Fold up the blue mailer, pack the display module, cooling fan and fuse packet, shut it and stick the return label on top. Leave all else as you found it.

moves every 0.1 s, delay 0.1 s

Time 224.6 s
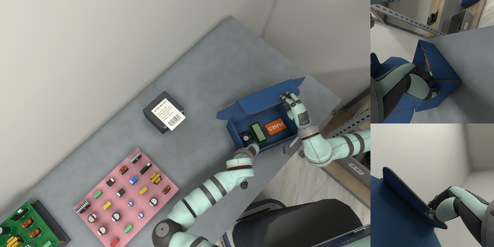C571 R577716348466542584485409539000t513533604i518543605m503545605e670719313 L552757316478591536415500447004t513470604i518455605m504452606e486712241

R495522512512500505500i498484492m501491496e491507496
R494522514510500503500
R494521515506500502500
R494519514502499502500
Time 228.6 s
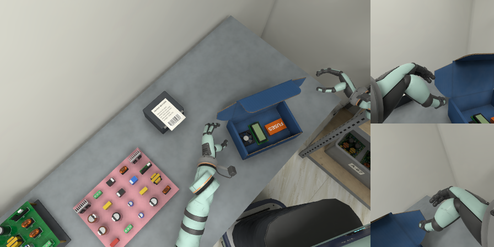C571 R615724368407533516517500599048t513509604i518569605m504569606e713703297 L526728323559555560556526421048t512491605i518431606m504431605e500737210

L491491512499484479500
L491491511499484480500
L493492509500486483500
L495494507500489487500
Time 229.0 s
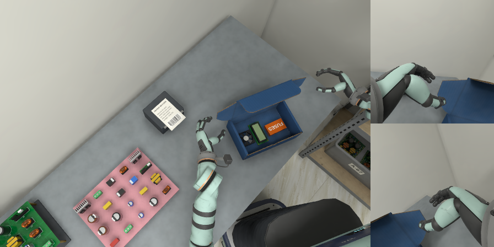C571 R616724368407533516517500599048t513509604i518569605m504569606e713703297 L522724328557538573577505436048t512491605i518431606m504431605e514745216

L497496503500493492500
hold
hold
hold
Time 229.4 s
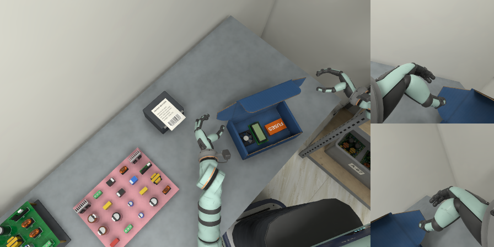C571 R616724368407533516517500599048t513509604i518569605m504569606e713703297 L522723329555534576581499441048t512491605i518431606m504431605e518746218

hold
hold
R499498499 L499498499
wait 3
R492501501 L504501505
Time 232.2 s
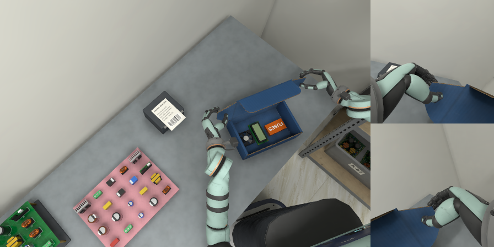C571 R603728371407534516517499599023t513521604i518556605m504556605e702711302 L528728340555534576581500442019t513478605i518448606m504446605e525747226

Rt500504500i500496500 Lt500495500i500507499m500505500
Rt500504500i500496500m500495500 Lt500495500i500507499m500505500
Rt500504500i500496500m500495500 Lt500495500i500506500m500505500
Rt500504500i500495500m500495500 Lt500494500m500505500
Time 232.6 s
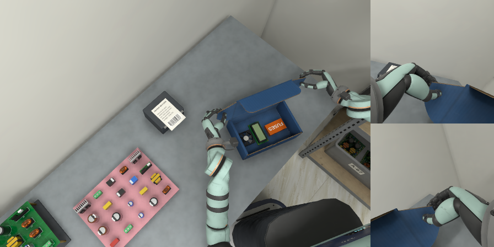C571 R603728371407534516517499599013t513525604i518551605m504550605e702711302 L528728340555534576581500442007t513473605i518455605m504452605e525747226

Rt500504500i500495500m500495500 Lt500499500i499500500m500505500
Rt500504500i500495500m500495500 Lt500497499i499503499m499500500
Rt500504500i500495500m500495500 Lt501491497i499507498m500501499
Rt500502499i500498499m500499499 L500499499t501485495i499511496m500502498
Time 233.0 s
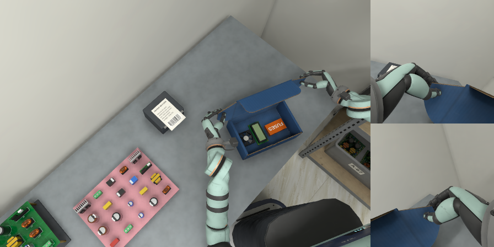C571 R603728371407534516517499599004t513529605i518546606m504545606e702711302 L528728340555534576581500442004t513472605i518456606m503455605e525747226

Rt500508497i499496498m500498498 Lt502482493i499513494m501504497
Rt501514494i499493496m500497497 Lm500503498
Rt501515494i499492496m500495497 L500499499t502482494i499510496m500503499
R500498494500502500500 L502498496500498500500e502501498
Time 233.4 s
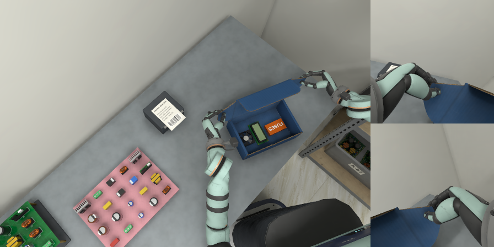C571 R603728371407534516517499599000t513531604i517543604m504545605e702711303 L528728340555535576581500442000t513470604i519459605m504457604e525747226

R501498489500504500500m500495498 L505498492500496500500t501483494e506503495
R501498486500506500500 L509498490500494501500e513505494
R499497484500507500500t502512496 L511498489501492501500e519506494
R498497483500509500500 L512498489501490500500e523506494
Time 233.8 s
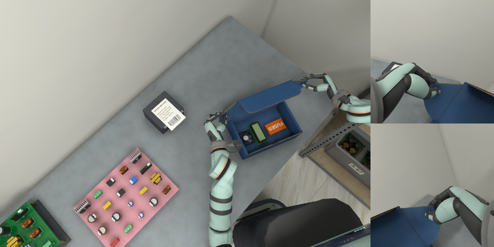C571 R604727367409534522524500597000t512533603i517544604m503545605e702716299 L530727336549535580585500447000t513469604i520458605m503456604e529749224

R496498481501511501500i500491497m501493497e485533481 L514498490501489499500e526505495
R493498478501513502500e475544473 L517498489501487500500i497512495m500504498e531504495
R492499477501514502500e468546469 L520499488502486500500e534504494
R492501476501513502500e467540470 L521500488502487499500e530503494
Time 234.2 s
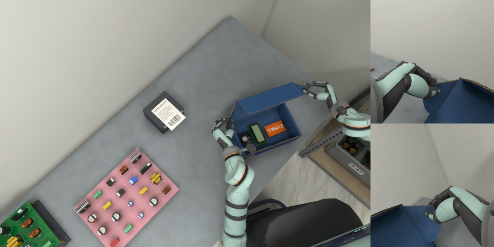C571 R603727360414533538540499592000t513534603i518544605m504545605e694732288 L536727332534534588593500464000t514468604i522458606m503457604e542751220

R491502477501512502500e466534469 L522501490502489499500e523501494
R488502479501512502500e461531467 L523503493503489500500e520500496
R486503481502511503500e461526469 L523504495503489500500i493512494m501501499e518499498
R489506482502509503500e469520469 L521505494503492500500e510500498
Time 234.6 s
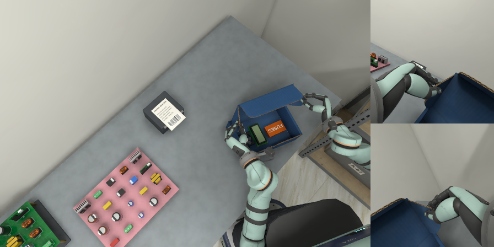C571 R600728352420530552555499584000t514533603i518544605m504543605e682743277 L543728328519530593598500480000t515470605i523458605m503459603e550751218

R494509483502506502500e479514468 L518508493503495500500e500501494
R499513484501504502500e491509471 L514512490502498499500i492515493m500502499e493502490
R503515485e499506473 L511515488501500499500e492502486
R504517486501500501500e501504472 L510516489501501500500t500484494i492517493
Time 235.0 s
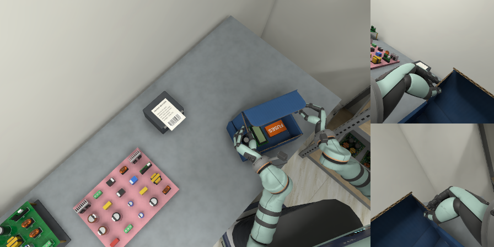C571 R599732344426526562564499577000t514531604i518544605m504544605e673750261 L549732323508525596600500492001t514469605i524455606m504456604e551752214

R503518488501499501500e501503471 L509517490501502500500
R503520489500499501500e500502473 L508519492
R502520491500499502500e502500478 L507520493500502500500
R501520493e505499486 L504520495501502500500t504485495i497516493m500504498
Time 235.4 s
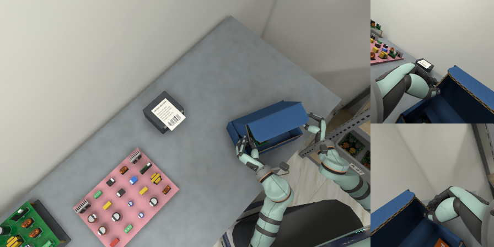C571 R601740339426523563565499576000t514531604i518544605m504544605e674751249 L551739318508523597600500492000t512468604i519455606m504456604e550752207

R500519495500499501500e505499490 L504519497
R500517497e502500491 L503517498500502499500
R500514498500499500500e499500490 L503514498t505484494i500514494
R499509499e499500494 L502508499
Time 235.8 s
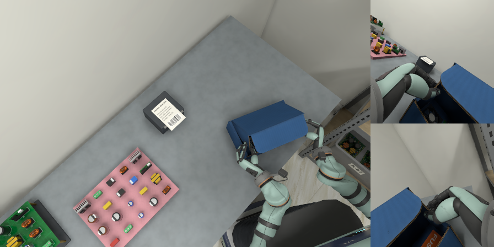C571 R602747336425521563565499576000t513531604i518544605m504544605e675750244 L552747316508521597600500491001t512470605i516457606m504456604e548752203

Re500500499 L502503501
L502501502500501500500
Li497515493m500502499
hold
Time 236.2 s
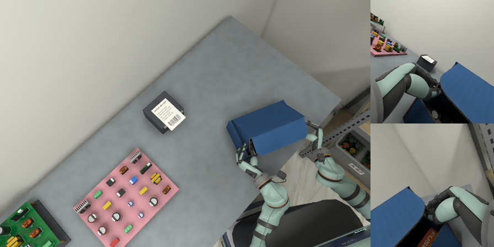C571 R602748336425521563565499576000t514531604i518544605m504544605e675750244 L552748315508520598600501492001t514470605i520457606m504457604e548752203

Rt500510496i499494497m500496497 Lt502484494i497514494
R499501501t500503499i500498499m500498499 L502499501t502487496i500511496m500501500
R499501500500499500500t500499500i500501500m500501500 Lt502488496
Rt500499500i500501500m500502500 Lt500490497
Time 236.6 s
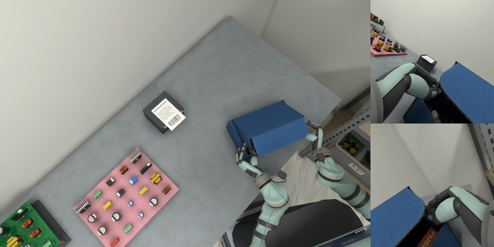C571 R602748336425521563565499576002t513530604i518544605m504544605e675750244 L552748315508520598600501492001t515470605i519456606m503457604e548752203

R499500500t500498500i500502500m500503500 Lt500491497i499510496m500501500
Rt500498500i500502500m500503500 Li500509497
Rt500494500i500507500m500507500 Lt501492498
Rt499489500i500515499m500513500 Lm501500500
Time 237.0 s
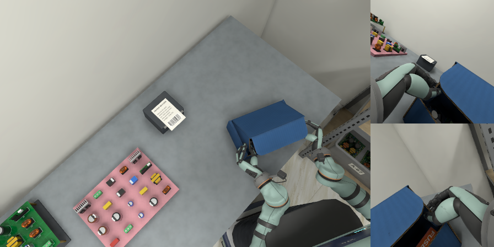C571 R602749336425521563564499577007t514528604i518548605m504548605e675750244 L552748316508520598600501491001t513470605i517456606m503457604e548752203

Rt499484500i500522499m500516500 Li500508497
Ri499515500m500514500
Rt500493500i499507500 Lt500492498
Lm499500500
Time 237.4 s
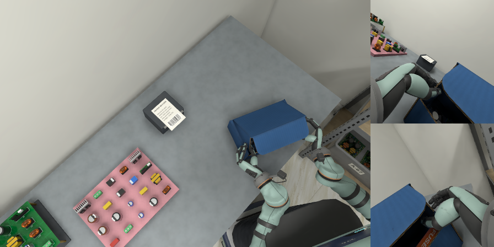C571 R602749336425521563564499577040t513513604i518567605m504564605e675750244 L552748316509520598600500491001t514471605i518457606m504457604e548752203

hold
Rm499500500
hold
hold
R502499499
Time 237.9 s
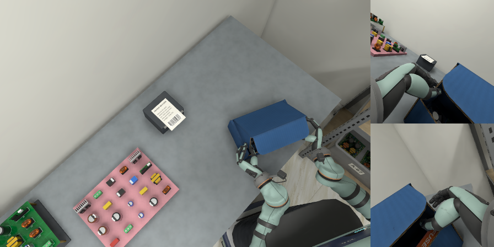C571 R602749336425521563564499577042t513512604i518567605m503566605e675750244 L553748316509520597600500491001t514471605i518457606m503457604e548752203

R509499496
R516498493e509497485
R523496491500499499500e510495477
R526492492501498497500e514493479
